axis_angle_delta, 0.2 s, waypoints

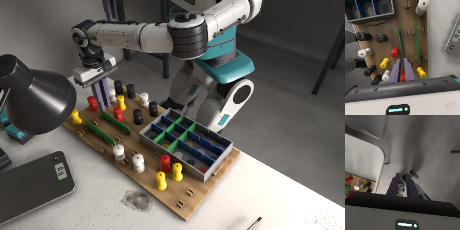R 318 -269 210, 0 0 -100, -84 -54 0, 24. L 511 124 85, 0 0 -100, 93 35 0, 13. Base. Camera 637 828 669, -36 -64 -68, -87 49 -1

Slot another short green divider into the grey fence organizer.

right position: 0.0 0.0 0.0
left position: 0.0 0.1 -1.3; rotation: 0.05 -0.31 0.95 0.1
base: 0.0 0.0 0.0
